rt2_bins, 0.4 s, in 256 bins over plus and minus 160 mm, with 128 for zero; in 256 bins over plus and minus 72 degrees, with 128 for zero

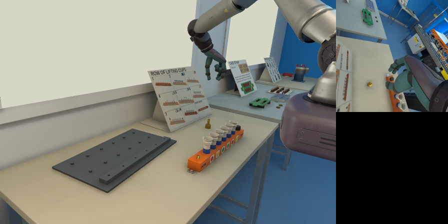R 527 -397 253, 0 0 -100, -67 -74 0, 30, tips 15 24 125, 23 69 126, 7 69 125, -10 40 66, -22 39 59. Base. Camera 96 671 418, 51 -81 -29, -84 -55 6

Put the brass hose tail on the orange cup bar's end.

0 128 129 110 128 128 128 168 128 127 128 128 129 128 128 129 129 128 128 128 128 128 128 128 128 128
